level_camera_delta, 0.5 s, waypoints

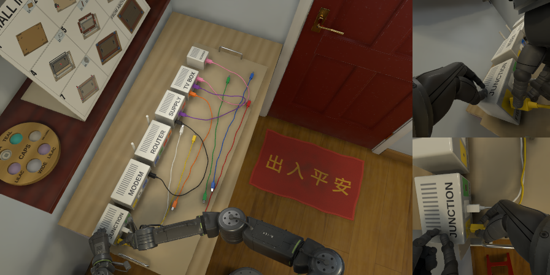R -279 1344 171, -84 51 -21, 41 83 38, 2, tips 9 30 104, 14 49 106, 5 38 52, -9 36 47, -19 35 42. L -339 1309 192, -15 88 46, 28 48 -83, 0, tips 14 -35 101, 13 -51 105, 6 -37 62, -8 -34 55, -18 -33 50. Base. Camera 1397, 3 91 41, 100 -3 0

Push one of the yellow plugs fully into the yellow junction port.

R491499502499501499498t506527488i505473486m500500500r500500500l501500500 L500513500499500500532t499535504i500500500m500500499r500500500l500500500 B500500500
